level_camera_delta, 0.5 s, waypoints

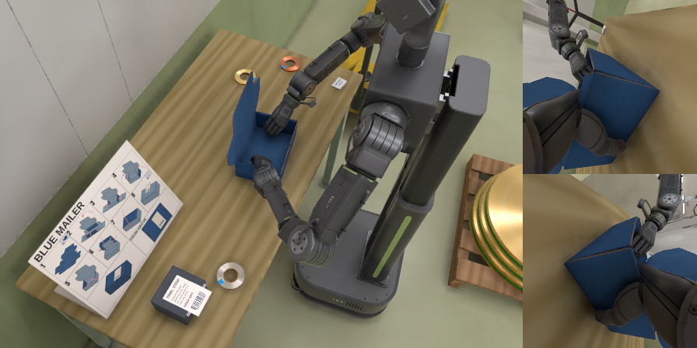R 52 1309 1064, -48 87 11, -30 -5 -95, 35, tips 12 15 105, 17 63 105, 3 63 105, -10 63 102, -23 65 92. L -5 1306 871, -42 88 24, -30 11 -95, 43, tips 12 -11 104, 17 -66 105, 3 -66 106, -11 -67 102, -23 -69 92. Base. Camera 1328, 1 83 55, 100 -1 0

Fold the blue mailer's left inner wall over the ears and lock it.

R499505500500500502499t500500500i500500500m500499500r500500500l500499500 L498510499503501503498t500498500i500500500m500500500r500500500l500500500 B500500500
